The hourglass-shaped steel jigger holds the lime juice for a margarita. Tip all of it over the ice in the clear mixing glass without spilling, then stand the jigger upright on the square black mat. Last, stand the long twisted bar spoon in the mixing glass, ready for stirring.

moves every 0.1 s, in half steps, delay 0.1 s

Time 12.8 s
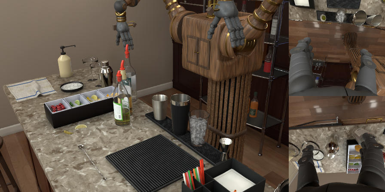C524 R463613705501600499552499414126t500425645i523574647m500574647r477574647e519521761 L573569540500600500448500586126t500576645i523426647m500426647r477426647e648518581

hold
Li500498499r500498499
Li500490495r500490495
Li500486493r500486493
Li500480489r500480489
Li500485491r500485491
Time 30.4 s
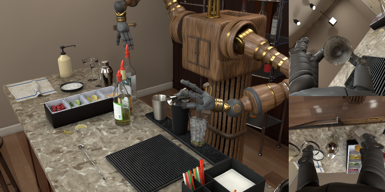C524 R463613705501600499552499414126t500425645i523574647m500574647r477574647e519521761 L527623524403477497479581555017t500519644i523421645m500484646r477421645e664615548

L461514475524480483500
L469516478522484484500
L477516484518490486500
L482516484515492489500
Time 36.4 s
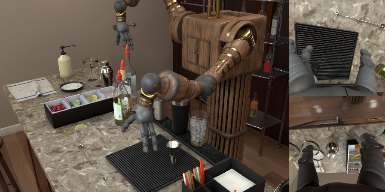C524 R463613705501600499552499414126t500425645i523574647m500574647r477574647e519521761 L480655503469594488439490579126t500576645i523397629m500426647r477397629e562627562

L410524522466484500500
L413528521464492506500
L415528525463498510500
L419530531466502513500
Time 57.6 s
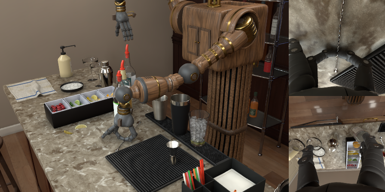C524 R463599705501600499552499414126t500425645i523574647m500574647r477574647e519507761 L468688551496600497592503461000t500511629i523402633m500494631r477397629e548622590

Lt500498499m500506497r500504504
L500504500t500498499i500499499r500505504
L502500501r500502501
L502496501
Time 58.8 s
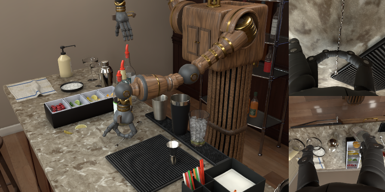C524 R463599705501600499552499414126t500425645i523574647m500574647r477574647e519507761 L468684551496600497592503461000t500511629i523403634m500495631r477406636e548622590

L501496498t500493496i500502502m500511493r500503502
L502488501i500505503m500512492
L502478501t500492495m500513491
L501464498t500491495i500503502m500514491r500502501
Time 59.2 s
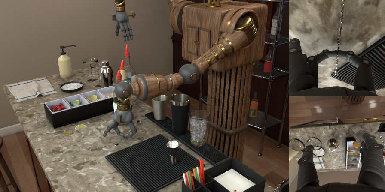C524 R463599705501600499552499414126t500425645i523574647m500574647r477574647e519507761 L468682551496600497592503461000t500511629i523407636m500496631r477409638e548623591

L501448491500502503500t500491494i500503502m500515490r500502501
L503438475501508508500
L508436461501516513500t500490493i500504502m500516488r500502501
L512434449497520518500
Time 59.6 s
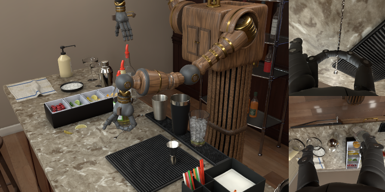C524 R463599705501600499552499414126t500425645i523574647m500574647r477574647e519507761 L468671547491600498590507457000t500511629i523410639m500496631r477411639e549623589

L515434442495524521500t500489493i500503502m500517487r500502501
L518436441495526524500
L518438444494526525500t500488492i500502502m500519486r500502502
L522438449493524524500
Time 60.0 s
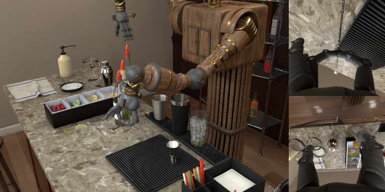C524 R463599705501600499552499414126t500425645i523574647m500574647r477574647e519507761 L471656535474596497578520441000t500511629i523413640m500496631r477413640e555626581

L524440453491524523500t500487491i500502501m500520484r500503502
L524442456491526523500
L525442459491526523500m500521483
L527442463491524523500t500486490i500502501m500522482r500502501
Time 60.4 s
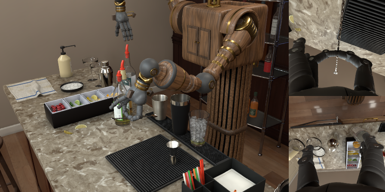C524 R463599705501600499552499414126t500425645i523574647m500574647r477574647e519507761 L476643524456590497561528425000t500511629i523415642m500496631r477416642e563628572

L529444467491524523500
L531446471491524523500t500485490i500503502m500523481r500503501
L534446473490524525500
L536446477490524525500t500485489i500503501m500524480r500503501
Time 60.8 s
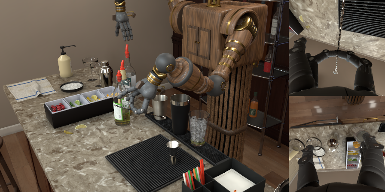C524 R463599705501600499552499414126t500425645i523574647m500574647r477574647e519507761 L482630517440580501540530414000t500510629i523417643m500496631r477418643e573628563

L538448481491524523500t500484489m500525479
L542448486491526523500
L544448490491526523500t500484488i500502501m500526478r500502501
L549450493493524524500
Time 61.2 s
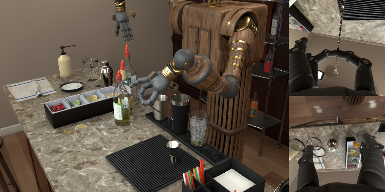C524 R463599705501600499552499414126t500425645i523574647m500574647r477574647e519507761 L491618513428569508517528406000t500510629i523420644m500495631r477420644e586627554

L553450498494524525500
L555452505495526524500
L559454510497526525500
L563456518497526525500
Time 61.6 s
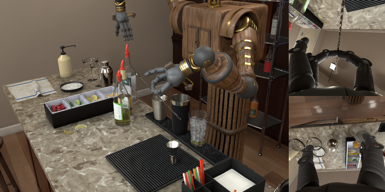C524 R463599705501600499552499414126t500425645i523574647m500574647r477574647e519507761 L502607514419555519494524403000t500510629i523422645m500496631r477421644e603624547

L567458526498528523500
L570464536502528521500
L569470545505528521500
L561478552506528516500
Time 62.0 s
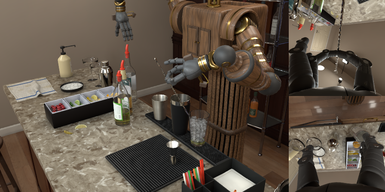C524 R463599705501600499552499414126t500425645i523574647m500574647r477574647e519507761 L517598521416541536471521407000t500510629i523422645m500496631r477422644e624619542

L553488553506526512500
L537496541505518506500
L520498527505512503500
L509500514
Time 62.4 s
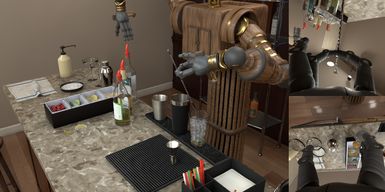C524 R463599705501600499552499414126t500425645i523574647m500574647r477574647e519507761 L528595531420533550455521413000t500510629i523422645m500496631r477422644e641611542

hold
hold
hold
L504506501500504503500
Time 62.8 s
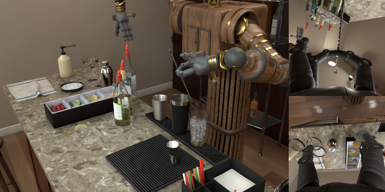C524 R463599705501600499552499414126t500425645i523574647m500574647r477574647e519507761 L528596532420532552453522414000t500510629i523422645m500496631r477422644e643610542

L507516500501506506500
L509530501504508508500
L513540502507510510500
L517546500506512512500
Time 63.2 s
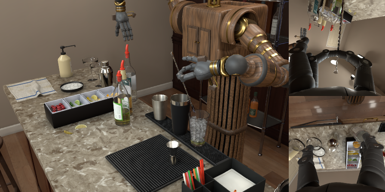C524 R463599705501600499552499414126t500425645i523574647m500574647r477574647e519507761 L530600532422527556448521417000t500510629i523422645m500496631r477422644e644612543

L517546500506514512500
L516542502506514509500
L515538503504514508500
L516536502503514507500
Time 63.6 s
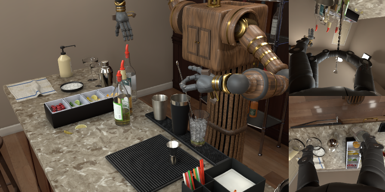C524 R463599705501600499552499414126t500425645i523574647m500574647r477574647e519507761 L534610533426517565438520424000t500510629i523422645m500496631r477422644e644617545

L514536500504514505500
L513534502504512505500
L512534501502512504500
L513536499502512504500
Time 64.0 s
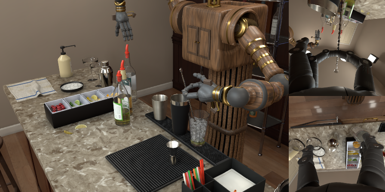C524 R463599705501600499552499414126t500425645i523574647m500574647r477574647e519507761 L537618533432513573430519431000t500510629i523422645m500496631r477422644e640623547

L512536501502510504500
L510536503503508502500
L510536503502508501500
L510534500502508501500
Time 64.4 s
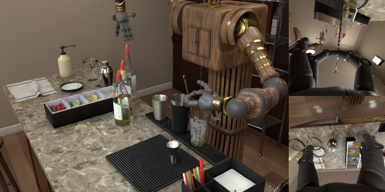C524 R463599705501600499552499414126t500425645i523574647m500574647r477574647e519507761 L540626533438510578424519437000t500510629i523422645m500496631r477422644e636628549

L508532499502506501500
L507530500
L504524501
L504518501
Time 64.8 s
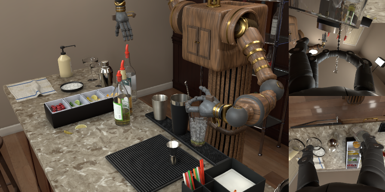C524 R463599705501600499552499414126t500425645i523574647m500574647r477574647e519507761 L541632533440508580422518440000t500510629i523422645m500496631r477422644e633631551

L503516500
hold
hold
hold
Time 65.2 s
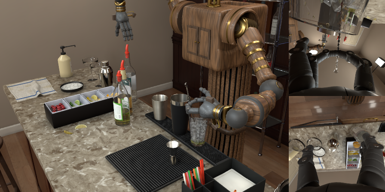C524 R463599706501600499552499414126t500425645i523574647m500574647r477574647e519507761 L541633534441509580422518440000t500510629i523422645m500496631r477422644e633632551

hold
L503504500
hold
hold
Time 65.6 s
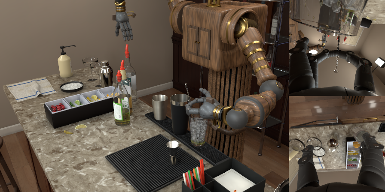C524 R463599705501600499552499414126t500425645i523574647m500574647r477574647e519507761 L542634534441509580422518440000t500510629i523422645m500496631r477422644e633632551

hold
hold
hold
hold
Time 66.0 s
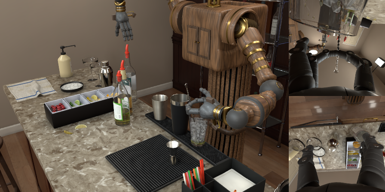C524 R463599705501600499552499414126t500425645i523574647m500574647r477574647e519507761 L542634534441509580422518440000t500510629i523422645m500496631r477422644e633632551

hold
hold
hold
Lt500486491m500522483
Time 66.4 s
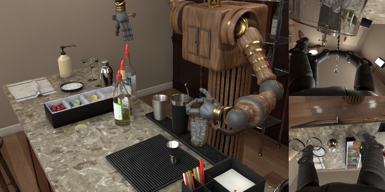C524 R463599705501600499552499414126t500425645i523574647m500574647r477574647e519507761 L542634534441509580422518440000t500510629i523422645m500496631r477422644e633632551

Lt500494497m500510495
Lt500501500m500499500
Lt500502500m500498500
Lt500504499m500496499
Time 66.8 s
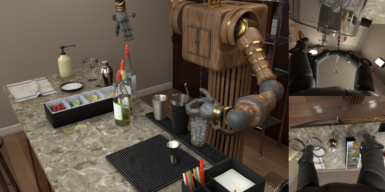C524 R463599705501600499552499414126t500425645i523574647m500574647r477574647e519507761 L542634534441509580422518440000t500511630i523422645m500495632r477422644e633632551

Lt500505500m500495500
Lt500511500i500489494m500487500r500489494
Lt500509500i500486492m500487500r500483491
Lt500506500i500486492r500485491
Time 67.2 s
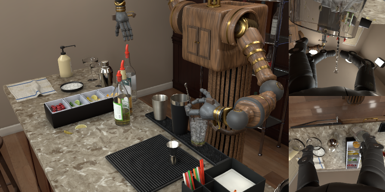C524 R463599705501600499552499414126t500425645i523574647m500574647r477574647e519507761 L542634533440509580422519440013t500518629i523417643m500487631r477417642e633632551

Li500487491r500487491
Li500489492r500494495
Li500491493r500491492
Lt500502500m500498500r500493494
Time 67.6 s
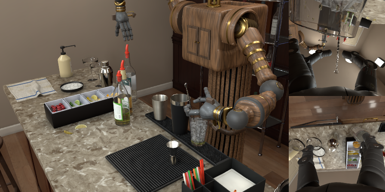C524 R463599705501600499552499414126t500425645i523574647m500574647r477574647e519507761 L542634533440509580422519440024t500522629i523401632m500480631r477403634e633632551

L502496497t500510500m500490500r500494494
L507492490t500513501m500488501r500496496
L514484481
L518478471500498500500r500496496
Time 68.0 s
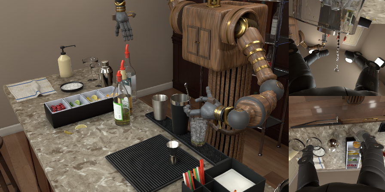C524 R463599705501600499552499414126t500425645i523574647m500574647r477574647e519507761 L543633532440509580422519440041t500530629i523398629m500471632r477400632e633631551

L526472464r500496496
L531466461500498500500
L534462460500496500500m500499500
L532464462
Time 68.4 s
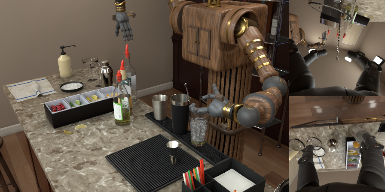C524 R463599705501600499552499414126t500425645i523574647m500574647r477574647e519507761 L548626523439509579423519439049t500535630i523398629m500468632r477400632e634626548

L525470471500498500500
L516480482
L509492491
hold
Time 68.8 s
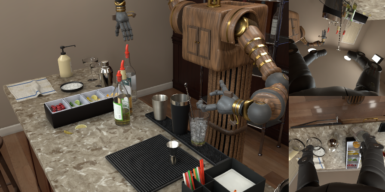C524 R463599705501600499552499414126t500425645i523574647m500574647r477574647e519507761 L553621518438509578424519437050t500535630i523398629m500467632r477400632e635621545

L500498500
hold
hold
hold
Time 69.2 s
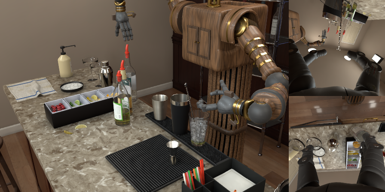C524 R463599705501600499552499414126t500425645i523574647m500574647r477574647e519507761 L553621517438509578424519437050t500535630i523398629m500467632r477400632e635621545

hold
hold
hold
hold
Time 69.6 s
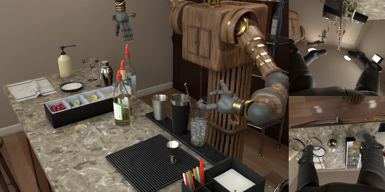C524 R463599705501600499552499414126t500425645i523574647m500574647r477574647e519507761 L553621517438509578424519437050t500535630i523398629m500467632r477400632e635621545

hold
hold
hold
hold
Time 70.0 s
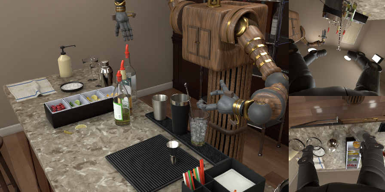C524 R463599705501600499552499414126t500425645i523574647m500574647r477574647e519507761 L553621518438509578424519437050t500535630i523398629m500467632r477400632e635621545

hold
hold
hold
hold
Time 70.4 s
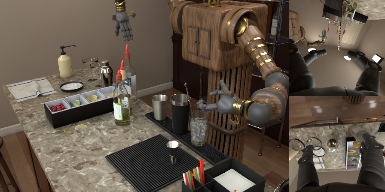C524 R463599705501600499552499414126t500425645i523574647m500574647r477574647e519507761 L553621518438509578424519437050t500535630i523398629m500467632r477400632e635621545

hold
hold
hold
hold
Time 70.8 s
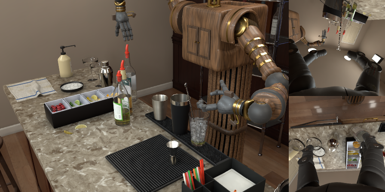C524 R463599705501600499552499414126t500425645i523574647m500574647r477574647e519507761 L553621518438509578424519437050t500535630i523398629m500467632r477400632e635621545

hold
hold
hold
hold
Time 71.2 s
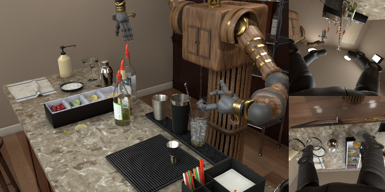C524 R463599705501600499552499414126t500425645i523574647m500574647r477574647e519507761 L553621518438509578424519437050t500535630i523398629m500467632r477400632e635621545

done
